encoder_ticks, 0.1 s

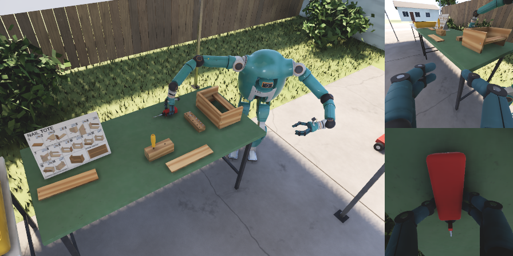R joints 29 99 -39 60 110 -56 -66, 374 -762 23, 12 -16 -98, 79 61 -1, 35, tips 0 -26 145, 12 26 146, -12 26 146. L joints 50 58 -23 80 135 -67 6, 552 189 126, 12 -96 -25, -99 -11 -4, 49, tips 0 34 146, 12 -33 146, -12 -33 146. Torso joints 422. Base. Camera 1965 -497 1359, -73 -3 -68, -9 100 5
2372,3177,1602,2727,3297,1410,1298,35,0,-26,145,12,26,146,-12,26,146,2620,2713,1788,2955,3588,1284,2119,49,0,34,146,12,-33,146,-12,-33,146,422,0,0,2048

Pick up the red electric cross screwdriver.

2373,3178,1603,2727,3297,1409,1298,20,0,13,124,12,-7,132,-12,-7,132,2620,2713,1788,2954,3588,1283,2118,50,0,33,146,12,-34,146,-12,-33,146,422,0,0,2048
